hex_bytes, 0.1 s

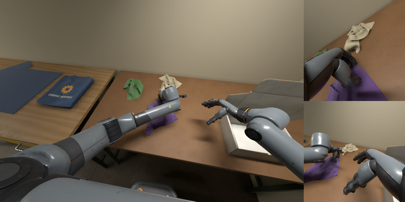R 282 459 322, -56 82 13, 11 -8 99, 89, tips 16 -6 124, 28 100 125, 6 100 125, -17 100 121. L 97 607 518, 0 100 -1, 20 -1 -98, 42, tips 17 -17 123, 26 -75 124, 6 -76 124, -15 -76 121. Base. Head 9 49. Camera 624, 0 75 66, 100 0 0

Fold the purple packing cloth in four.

8008008008008008001188008008008008008008008008008008008008017FE80D800800800A6E800800800800800800800800800800800800800800800800800
